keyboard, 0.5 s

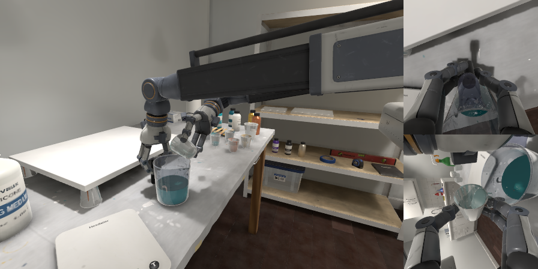R -38 184 530, -41 44 -80, 12 89 43, 38, tips 0 -27 146, 12 30 146, -12 27 146. L -143 282 603, -11 99 13, 77 0 64, 8, tips 0 13 145, 12 -13 146, -12 -13 146. Camera 353, 0 28 96, 100 -1 0

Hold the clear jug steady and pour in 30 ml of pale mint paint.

R> d2 f2 s3 i12 j11 x15 L> x8
